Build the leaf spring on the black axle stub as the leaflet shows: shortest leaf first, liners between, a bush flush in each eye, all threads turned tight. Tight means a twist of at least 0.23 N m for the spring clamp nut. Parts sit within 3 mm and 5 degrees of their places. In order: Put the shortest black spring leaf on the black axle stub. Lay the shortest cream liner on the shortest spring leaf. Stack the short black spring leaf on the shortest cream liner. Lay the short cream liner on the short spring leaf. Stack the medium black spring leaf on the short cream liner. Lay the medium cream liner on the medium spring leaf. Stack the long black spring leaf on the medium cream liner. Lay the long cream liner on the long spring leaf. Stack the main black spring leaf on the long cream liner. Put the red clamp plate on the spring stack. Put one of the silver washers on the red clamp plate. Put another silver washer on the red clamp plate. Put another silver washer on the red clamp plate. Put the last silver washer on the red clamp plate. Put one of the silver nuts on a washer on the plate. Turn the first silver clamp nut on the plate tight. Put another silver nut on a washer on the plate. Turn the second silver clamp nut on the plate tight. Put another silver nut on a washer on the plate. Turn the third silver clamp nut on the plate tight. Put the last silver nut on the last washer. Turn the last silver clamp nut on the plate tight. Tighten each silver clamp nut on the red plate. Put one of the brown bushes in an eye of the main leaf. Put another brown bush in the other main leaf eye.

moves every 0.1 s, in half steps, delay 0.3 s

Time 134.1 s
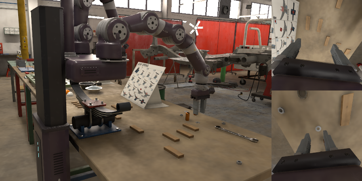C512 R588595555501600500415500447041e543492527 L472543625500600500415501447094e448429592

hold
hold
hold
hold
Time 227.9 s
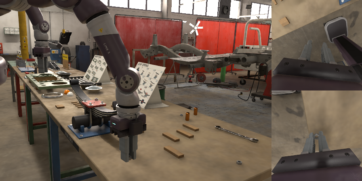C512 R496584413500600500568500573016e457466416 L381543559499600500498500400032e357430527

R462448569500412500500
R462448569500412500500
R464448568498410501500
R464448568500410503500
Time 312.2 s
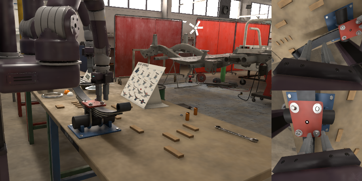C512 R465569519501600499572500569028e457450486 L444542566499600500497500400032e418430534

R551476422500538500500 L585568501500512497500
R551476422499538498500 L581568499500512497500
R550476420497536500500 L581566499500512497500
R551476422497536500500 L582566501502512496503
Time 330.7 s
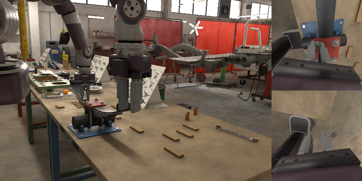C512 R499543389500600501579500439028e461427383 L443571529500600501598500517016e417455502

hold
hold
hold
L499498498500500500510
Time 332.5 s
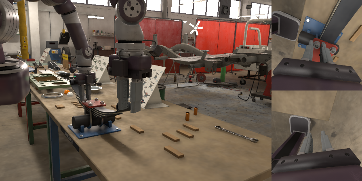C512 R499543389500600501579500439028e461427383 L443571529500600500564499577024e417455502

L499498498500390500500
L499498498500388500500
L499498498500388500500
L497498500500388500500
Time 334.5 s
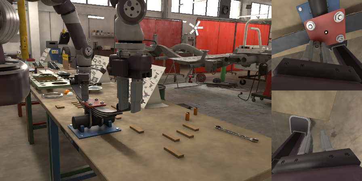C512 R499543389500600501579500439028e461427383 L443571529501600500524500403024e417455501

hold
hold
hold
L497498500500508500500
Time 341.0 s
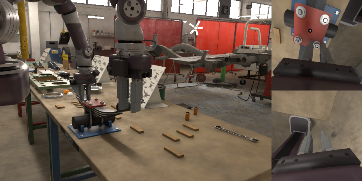C512 R499543389500600501579500439028e461427383 L443571529500600501434501425024e417455502

L497500500500396500500
L497500500500432500500
L499498498
hold
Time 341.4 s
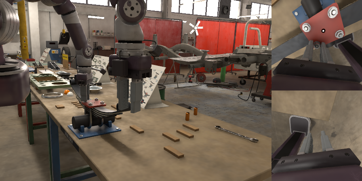C512 R499543389500600501579500439028e461427383 L443571529500600500509500400024e417456502

L499498498502500499476
hold
hold
hold
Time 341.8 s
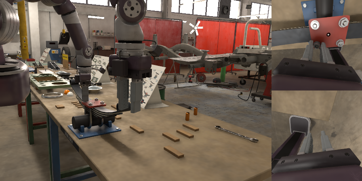C512 R499543389500600501579500439028e461427383 L443571529500600500529500404024e417456502

L497498500500508500500
L497498500500546500500
L497498500500586500500
L497498500500608500500
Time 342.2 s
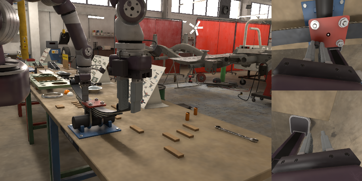C512 R499543389500600501579500439028e461427383 L443571529501600500528500404016e417455502

L497498500500612500500
L497498500500612500500
L497498500500612500500
L498498501500614500500
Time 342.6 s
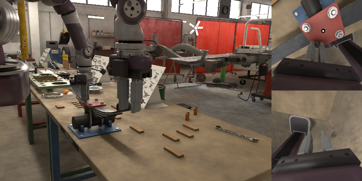C512 R499543389500600501579500439028e461427383 L443571529501600500469501405016e417455502

L498498501500612500500
L498498501500612500500
L498498501500612500500
L498498501500612500500
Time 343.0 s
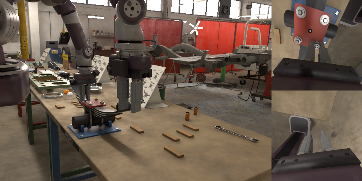C512 R499543389500600501579500439028e461427383 L443571528500600500415501448016e417455502

L498498501502612499500
L498498501502612499500
L500498500500612500500
L500498500500612500500
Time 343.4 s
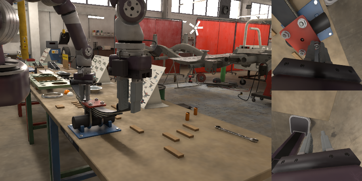C512 R499543389500600501579500439028e461427383 L443571528500600500403500526016e417456502

L500498500500612500500
L500498500500612500500
L500498500500612500500
L500498500500612500500
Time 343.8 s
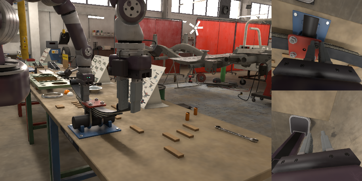C512 R499543389500600501579500439028e461427383 L443571529500600500451500587016e417455502

L500498500499612498500
L500498500499612498500
L500498500500610500500
L500498500502610499500
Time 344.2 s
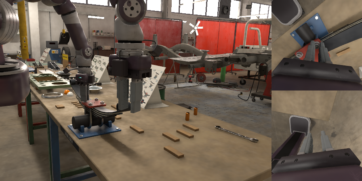C512 R499543389500600501579500439028e461427383 L443571529500600501539499592016e417455502

L499498498502612499500
L499498498502612499500
L499498498500604500500
L499498498500566500500
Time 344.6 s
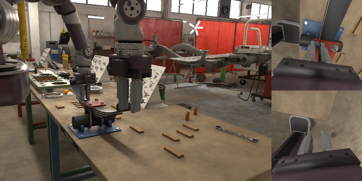C512 R499543389500600501579500439028e461427383 L443571529500600500593500536016e417455502

L499498498500526500500
hold
hold
L499498498500500500510
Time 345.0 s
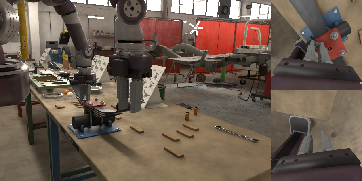C512 R499543389500600501579500439028e461427383 L443571529500600501597500477016e417455502

L499498498499500498508
hold
hold
L499498498500492500500
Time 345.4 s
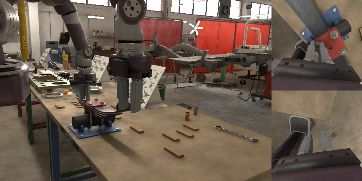C512 R499543389500600501579500439028e461427383 L443571529500600501597500477026e417455502

L499498498500456500500
L499498498501414502500
L497500500501394502500
L499500498500388500500
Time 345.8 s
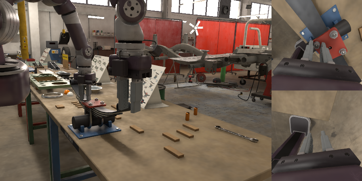C512 R499543389500600501579500439028e461427383 L443571529501600500598499482024e417455502

L499498498500388500500
L499498498500388500500
L499498498500388500500
L497498500500388500500
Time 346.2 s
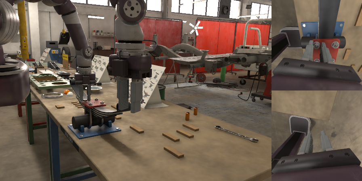C512 R499543389500600501579500439028e461427383 L443572529500600500589500545024e417456502

L497498500500388500500
L499498498500388500500
L499498498500388500500
L499498498500388500500
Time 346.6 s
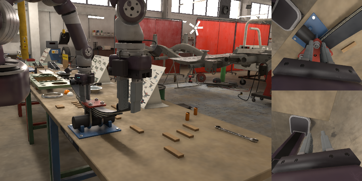C512 R499543389500600501579500439028e461427383 L443571529500600500519500598024e417455502

L499498498500388500500
L499498498500388500500
L499498498500388500500
L497498500500388500500
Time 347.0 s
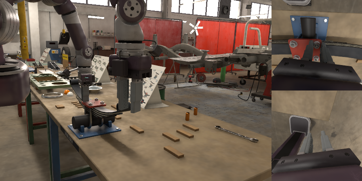C512 R499543389500600501579500439028e461427383 L443571529501600500451500587024e417455502

L497498500500388500500
L499498498500388500500
L500498500500388500500
L500498500500388500500
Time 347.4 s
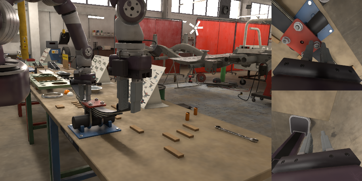C512 R499543389500600501579500439028e461427383 L443571529500600500403500525024e417455502

Re500498500 L499500498500388500500e496504495
L497500497500390500500
L499498498502390499500
L497498500500388500500
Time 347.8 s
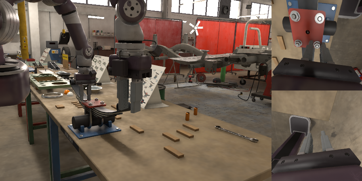C512 R499543389500600501579500439028e461427383 L443571529500600500415500447024e417455502

L497498500500388500500
L499498498500396500500
L499498498501434502500
L499498498500474500500
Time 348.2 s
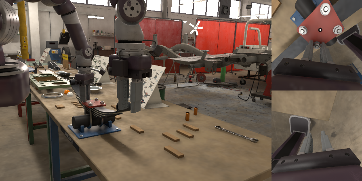C512 R499543389500600501579500439028e461427383 L443571529501600500489500401024e417456502

L499498498500496500500
L499498498500500500476
hold
hold
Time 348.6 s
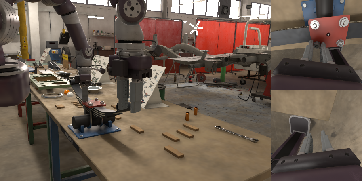C512 R499543389500600501579500439028e461427383 L443571529500600500528500404024e417456502

hold
L497500500500508500500
L497500500500544500500
L497500500500586500500
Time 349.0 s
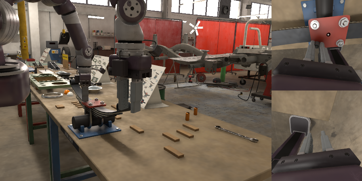C512 R499543389500600501579500439028e461427383 L443571529500600500529500404016e417456502

L497500500500608500500
L497500500500612500500
L497500500500612500500
L497500500500612500500
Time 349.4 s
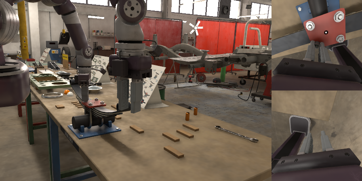C512 R499543389500600501579500439028e461427383 L443571529500600500488500401016e417456502

L498500501499612498500
L498500501499612498500
L498500501500612500500
L498500501502612499500
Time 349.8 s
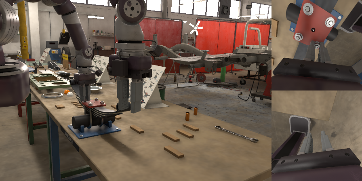C512 R499543389500600501579500439028e461427383 L443571529500600501420500440016e417456502

L498500501502612499500
L498500501500612500500
L500500500500612500500
L500500500500612500500
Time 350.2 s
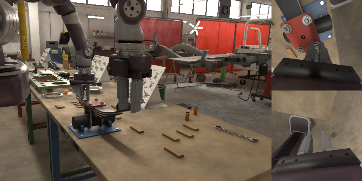C512 R499543389500600501579500439028e461427383 L443571528501600500401501516016e417456502

L500500500502610499500
L500500500502612499500
L500500500500612500500
L500500500500612500500
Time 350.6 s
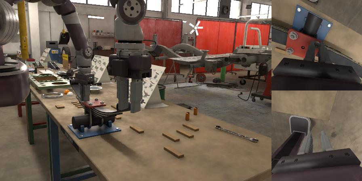C512 R499543389500600501579500439028e461427383 L443572529500600500435500576016e417456502

L500500500500612500500
L500500500499612498500
L500500500499610498500
L500500500502612499500
